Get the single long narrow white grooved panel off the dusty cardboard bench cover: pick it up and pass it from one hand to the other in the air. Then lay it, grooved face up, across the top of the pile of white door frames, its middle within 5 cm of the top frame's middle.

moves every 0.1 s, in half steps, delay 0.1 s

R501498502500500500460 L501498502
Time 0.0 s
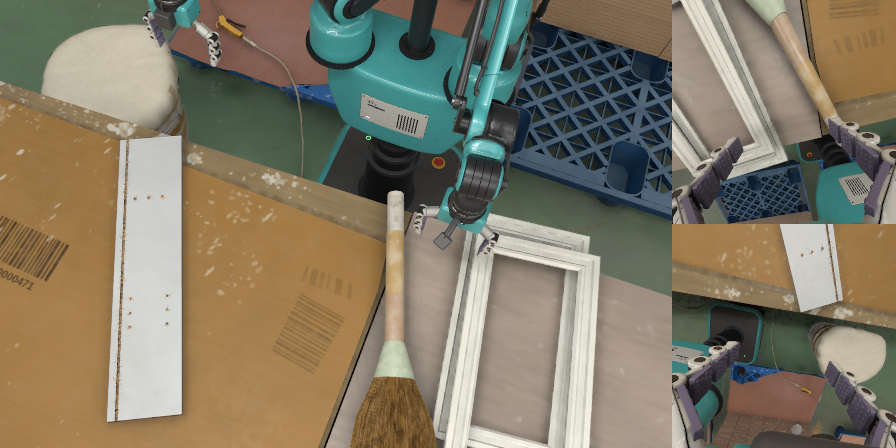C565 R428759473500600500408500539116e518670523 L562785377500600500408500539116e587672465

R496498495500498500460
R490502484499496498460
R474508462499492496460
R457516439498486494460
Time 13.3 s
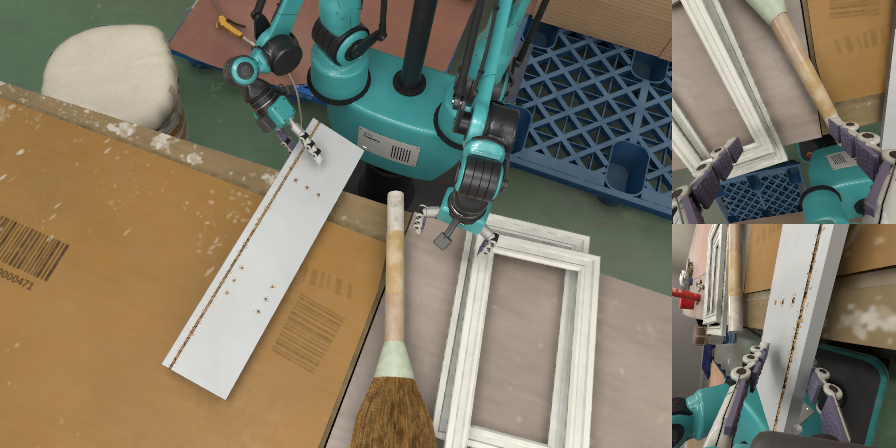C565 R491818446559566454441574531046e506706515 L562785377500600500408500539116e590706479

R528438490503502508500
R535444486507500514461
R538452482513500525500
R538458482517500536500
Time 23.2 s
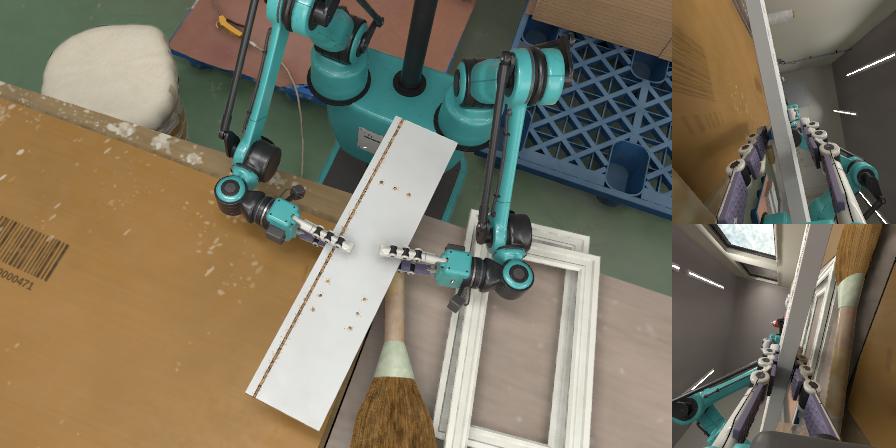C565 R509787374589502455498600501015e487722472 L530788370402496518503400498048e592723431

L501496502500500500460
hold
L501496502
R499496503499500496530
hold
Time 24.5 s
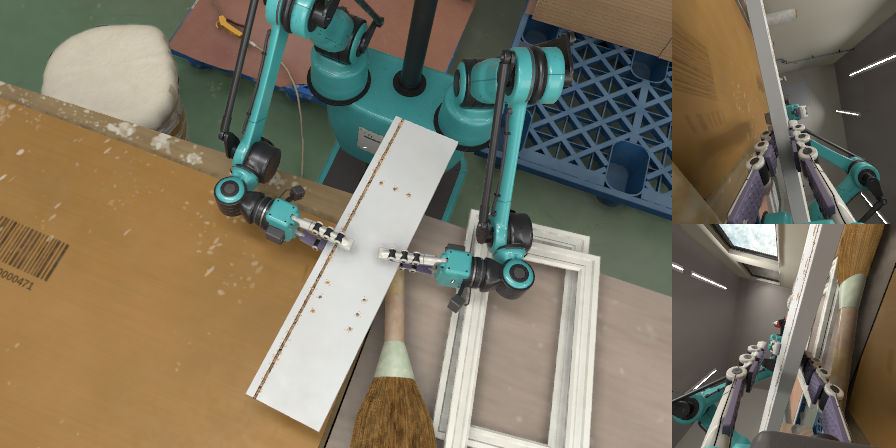C565 R509787374589500455500600500051e486722472 L531788370402498517502400498016e592722432

R429496540500502500523 L525496493500490500500
R419496554500510500500 L554498483501480496500
R418496563498518501531 L581500476500470494500
R424496567500528500500 L603502466499462492500
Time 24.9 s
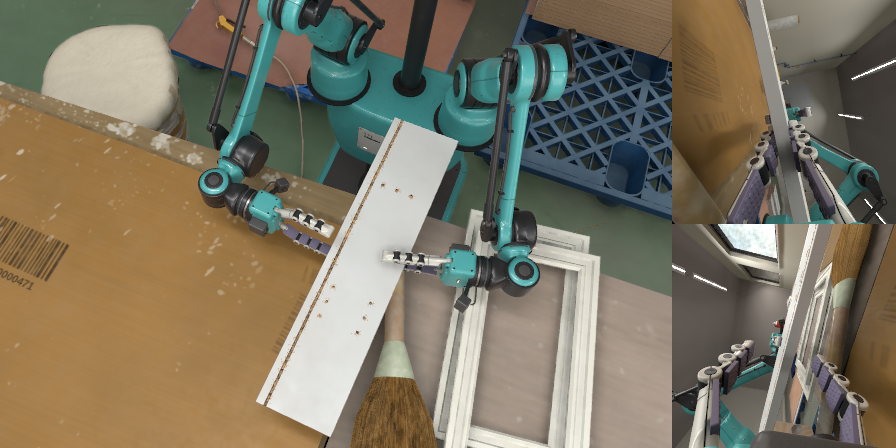C565 R499787379589500454500600501085e482722474 L534789368401500513499400498016e594721433

R431496569500532500520 L614504462500458489500
R442496558500530500500 L620504460500458487500
R457496547500524500500 L621504460500458487500
R476498528 L621504460500458487500
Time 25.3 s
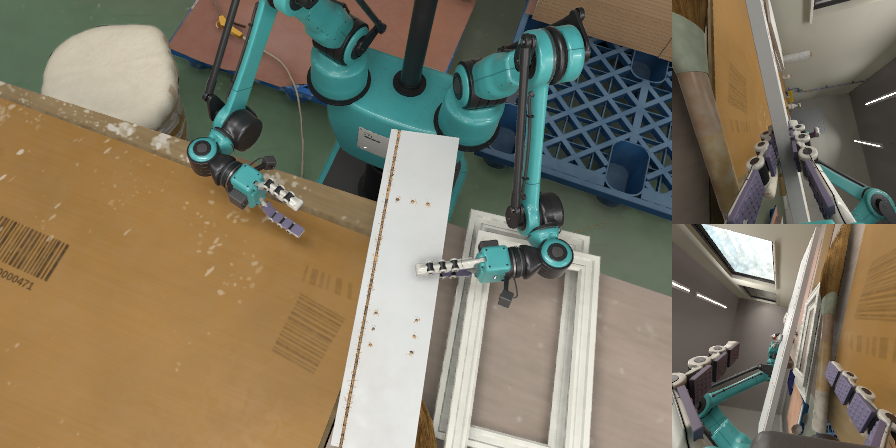C565 R487787390580500440500600500116e481718483 L552791362401509489492400496016e601718440

L621504458500458487500
L621504458500456487500
L621504460498456488500
L621504460497456486500
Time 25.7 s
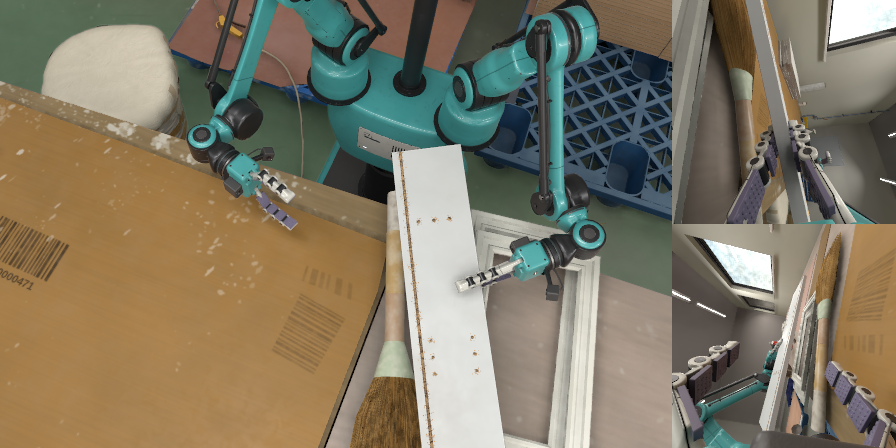C565 R484787393576500435500600501116e481717486 L572793355408518465484402492016e605715447

L624504461497458486500
R499496503 L623504459499458485500
L623504459499458485500
L618508463497458486500
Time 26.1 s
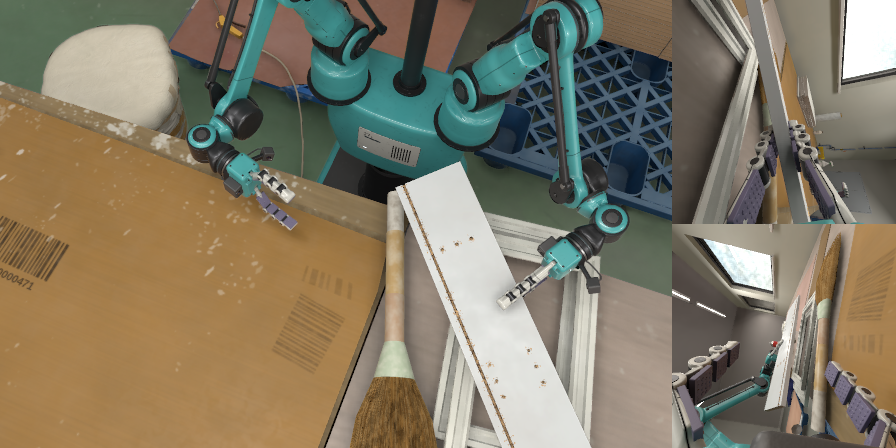C565 R484787393576500435500600501116e481717486 L593795348423527443477404486016e608713452

L609514466498462488500
L584528475497470492500
L557540482498480494500
L531540491
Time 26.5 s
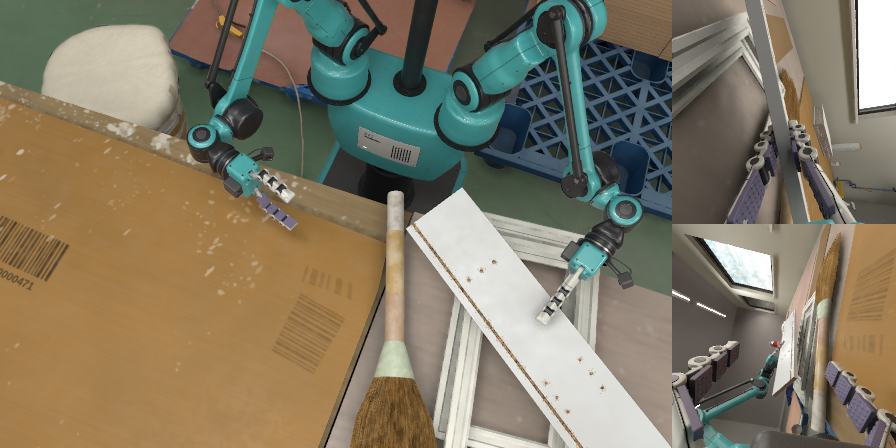C565 R484787393576501435500600501116e481717486 L611798342440533427473406480016e610713454

L514532497
L503516501
hold
hold
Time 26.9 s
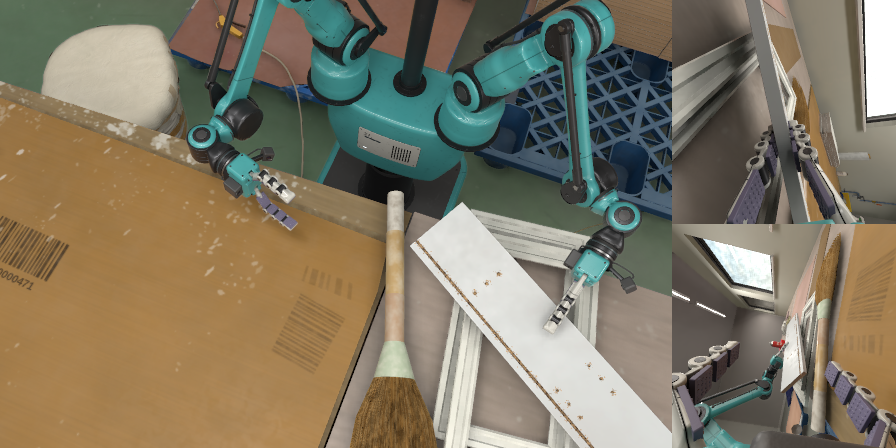C565 R484787393576501435500600501116e481717486 L615805340444534425472406478016e613715449

L499492504
hold
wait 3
R498496505
R496496506
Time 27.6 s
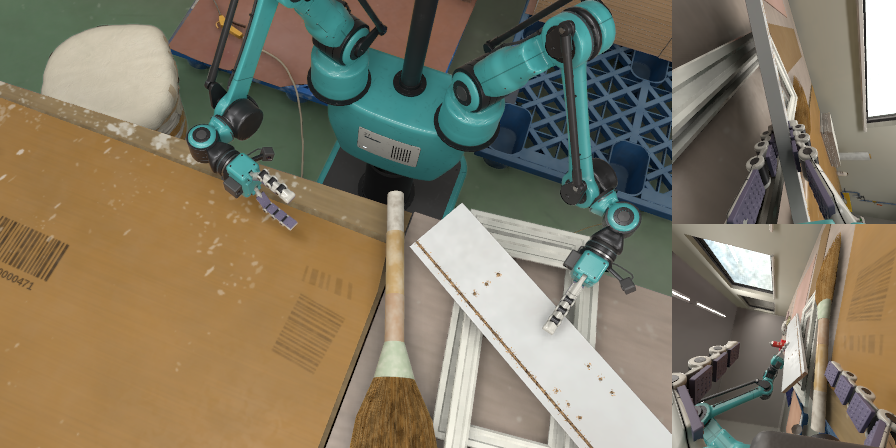C565 R484787393576501435500600501116e481717486 L615806340444534425472407478016e613715449

hold
hold
hold
hold
L499502503
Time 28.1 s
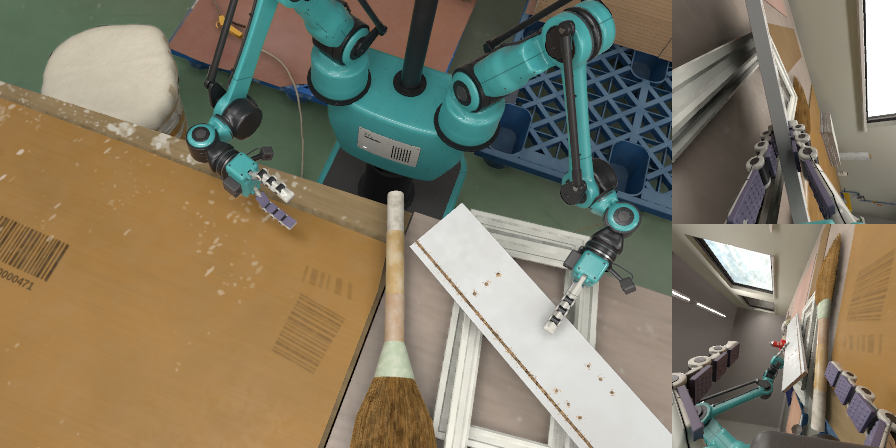C565 R483787393576501435500600501116e481717486 L615806340444534425472407478016e613715449

L499512503
L499520503
L499522504496500501510
L499514504496500501505
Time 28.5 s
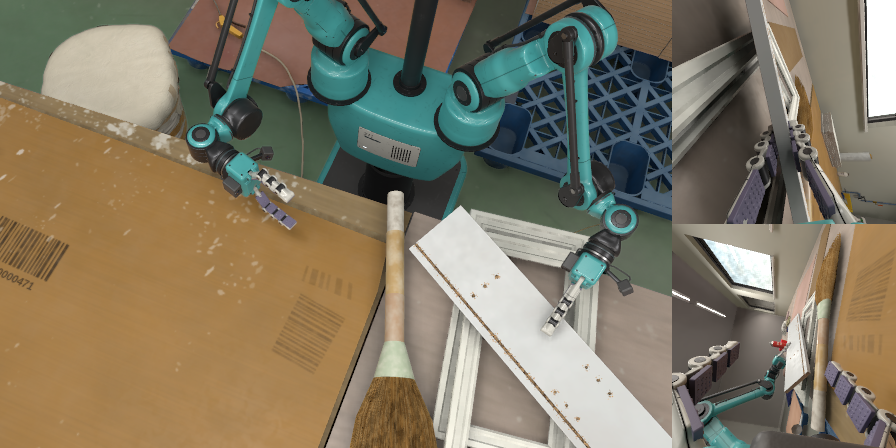C565 R483787393576501435500600501116e481717486 L615809340444534424472406478016e614717447

L499506504496500501537
L499504503
L499504503499500503540
L496508499500500500540
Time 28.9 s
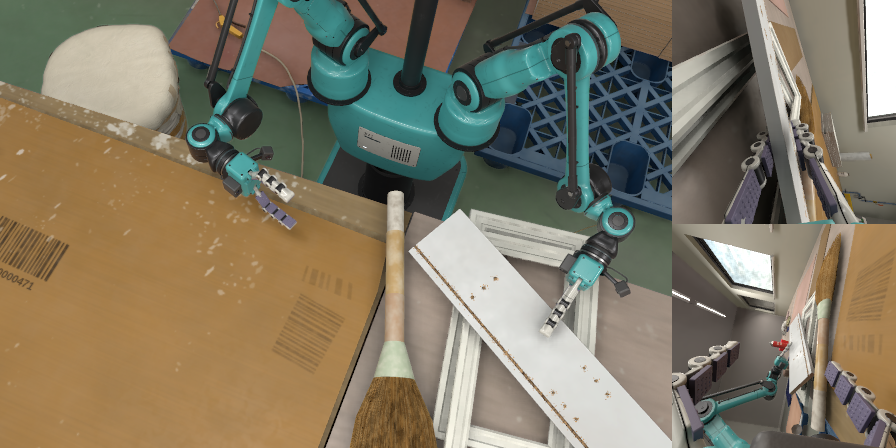C565 R483787393576501435500600501116e481717486 L615811340444533424473406480031e616718445

L494514496500500500540
L492518494500500500522
L492520494500500500513
L494514496
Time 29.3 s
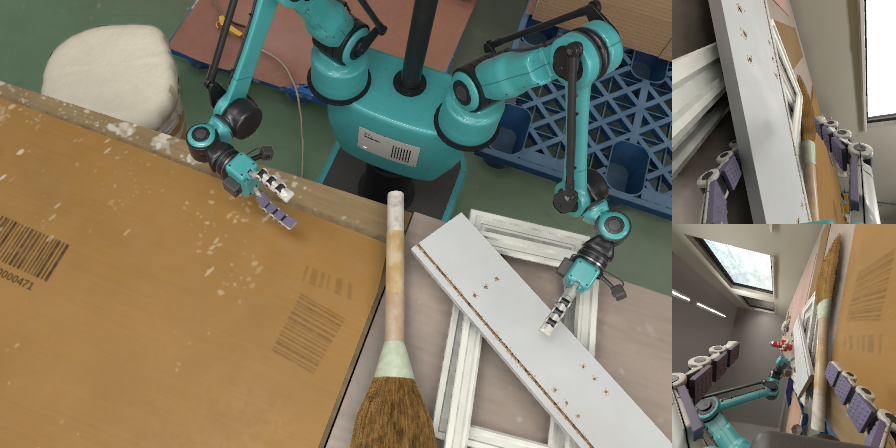C565 R483787393576501435500600501116e481717486 L614815339444532424473406480090e617720442

L496506501
L503496509
L514490521
L528482537
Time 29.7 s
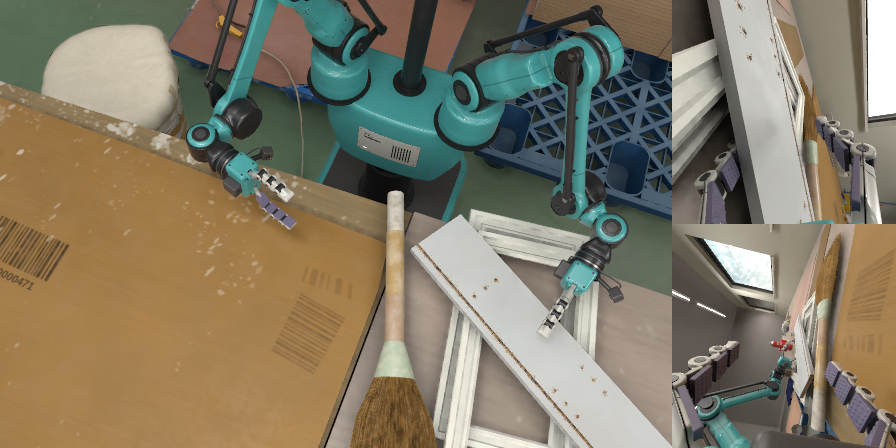C565 R483787393576500435500600501116e481717486 L614816339444532424473406480090e618722440

L537474553499500498503
L543466563
L547460566500500500518
L546444564
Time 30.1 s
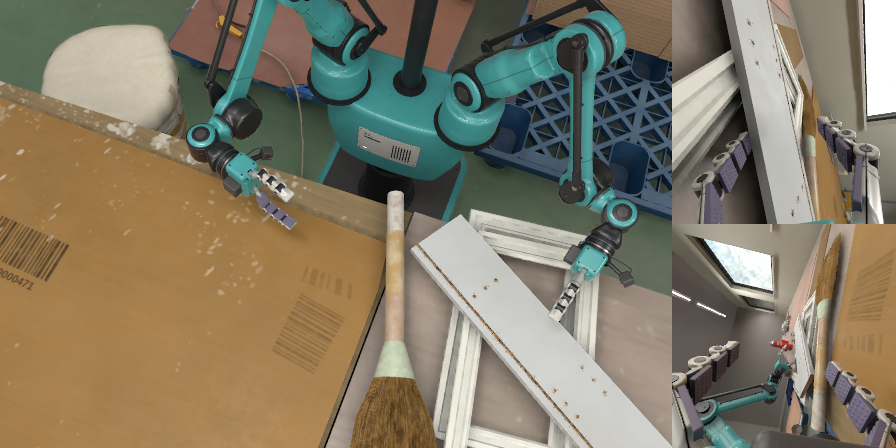C565 R483787394576500435500600501116e481717486 L620812347444533424473406480096e619719446

L542430559500500500513
L532430548
L523442536
L514464521
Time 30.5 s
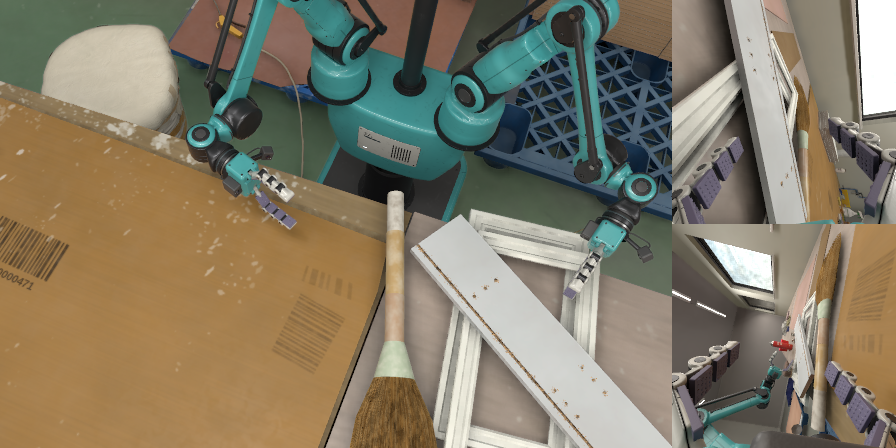C565 R483787394576500435500600500116e480717486 L627802357444533424472406479116e616713457

hold
hold
hold
hold
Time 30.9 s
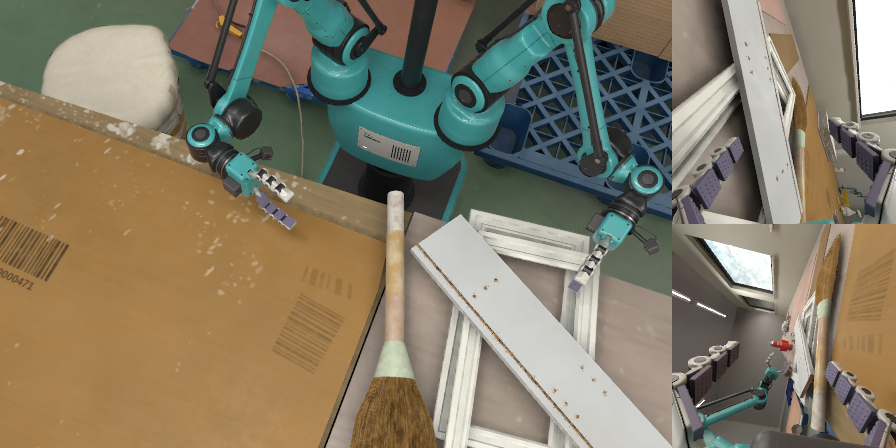C565 R483787393576500435500600501116e480717486 L628799358444533424472406479116e614712460

hold
hold
hold
hold
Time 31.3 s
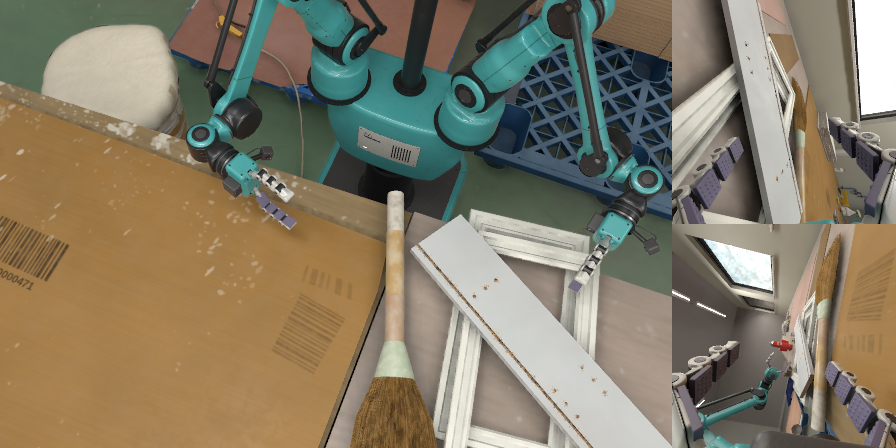C565 R483787393576500435500600501116e481717486 L628799358444533424473406480116e614712460

hold
hold
hold
hold
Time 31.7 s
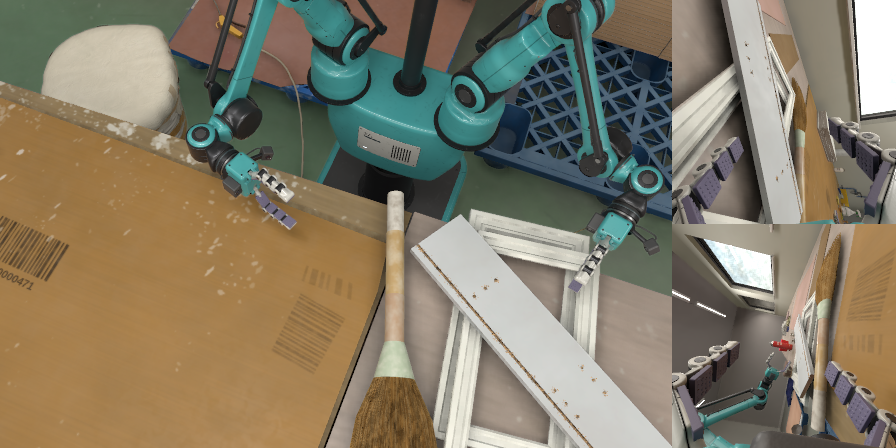C565 R483787393576500435500600501116e481717486 L628799358444533424473406480116e614712460

done
